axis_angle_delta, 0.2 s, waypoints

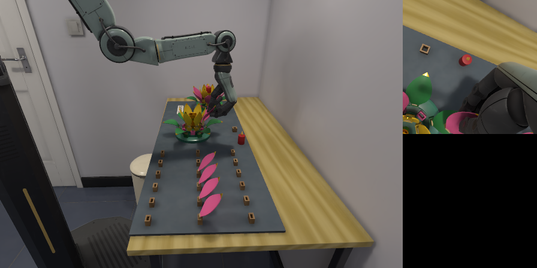R 521 -193 163, -38 44 -82, 43 -70 -57, 0, tips 20 47 149, 30 65 150, 8 63 150, -13 50 70. Base. Camera -52 -815 509, 56 68 -47, 77 -64 0

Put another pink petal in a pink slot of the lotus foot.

position: 2.0 2.8 -1.6; rotation: 0.02 -0.17 -0.99 5.4; thumb: 0.0 0.8 -0.2; index: -0.1 -0.3 -0.1; middle: 0.0 -0.4 -0.2; ring: 0.0 0.0 -0.1
base: 0.0 0.0 0.0
